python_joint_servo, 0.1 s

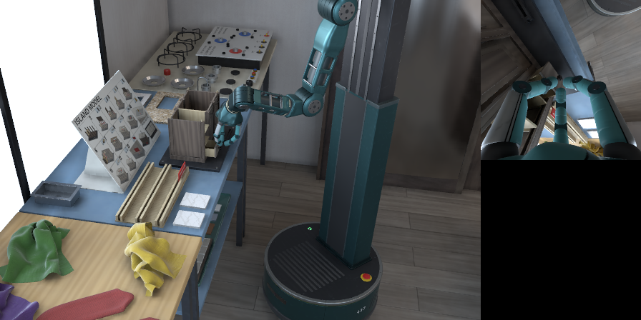R joints 8 8 104 -49 -101 -95, 433 -152 85, 16 -16 -97, 25 96 -11, 11, tips 0 -15 152, 12 7 152, -11 6 152. Torso joints 774. Base. Camera 1338 1328 1120, -47 -70 -54, -84 55 1
arm.servo_j([0.142, 0.140, 1.818, -0.851, -1.769, -1.655])
arm.gripper.move(0.011)
arm.move_thumb(0.000, -0.015, 0.152)
arm.move_index(0.012, 0.007, 0.152)
arm.move_middle(-0.011, 0.006, 0.152)
torso.move(0.774)
base.move(0.000, 0.000, 0.000)

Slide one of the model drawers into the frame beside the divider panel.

arm.servo_j([0.107, 0.092, 1.809, -0.874, -1.732, -1.575])
arm.gripper.move(0.004)
arm.move_thumb(0.000, -0.011, 0.152)
arm.move_index(0.009, 0.005, 0.152)
arm.move_middle(-0.009, 0.005, 0.153)
